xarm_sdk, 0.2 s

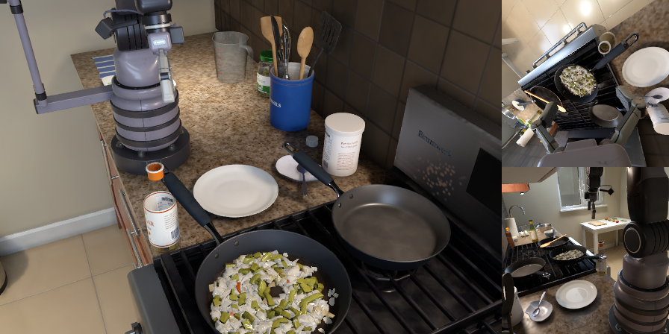R 391 -37 356, 30 -1 -95, -92 27 -30, 92. Camera 1083 -213 714, -74 34 -58, 42 91 0
arm.set_servo_cartesian([390.6, -36.6, 355.7, -162.7, 3.8, -105.0])
arm.set_gripper_position(850)

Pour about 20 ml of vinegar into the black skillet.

arm.set_servo_cartesian([383.7, -44.4, 352.7, -171.1, 10.0, -122.0])
